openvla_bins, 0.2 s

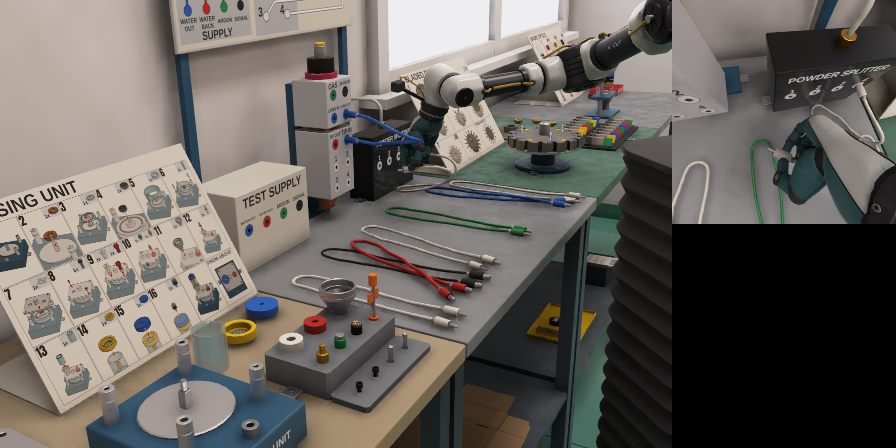R 172 -117 1660, -12 97 -19, -31 15 94, 1, tips 18 35 106, 18 58 107, 7 45 63, -10 42 56, -22 42 51. Base. Camera 548, -4 -94 -34

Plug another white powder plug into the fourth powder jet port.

119 128 131 117 170 151 0 128 128 128 128 128 128 128 128 128 128 128 128 128 128 128 128 128 128
